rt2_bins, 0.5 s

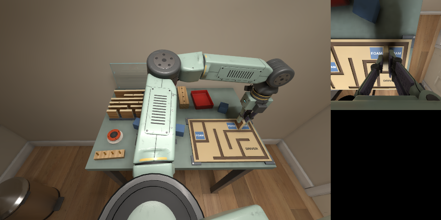R 501 -450 63, 0 0 -100, -23 -97 0, 11. Base. Head -14 49. Camera 232 -19 543, 64 -16 -75, -24 -97 0

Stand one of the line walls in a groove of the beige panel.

0 128 128 127 128 128 128 200 128 128 128 128 128
